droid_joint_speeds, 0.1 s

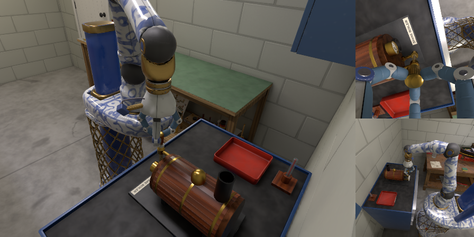R joints 60 16 34 99 -10 68 -152, 425 -220 163, 0 0 -100, -63 77 0, 22, tips 0 -20 131, 16 9 132, -16 9 132. Torso joints 586. Base. Camera 745 -538 540, -52 64 -57, 76 65 5

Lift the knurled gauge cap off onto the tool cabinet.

[0.25, 0.19, -0.11, -0.11, -0.08, -0.07, 1.02, 0.95, 0.000, 0.000, 0.000, 0.000, 0.000, 0.000, 0.000, 0.000, 0.000, -0.001, 0.000, 0.000, 0.00]
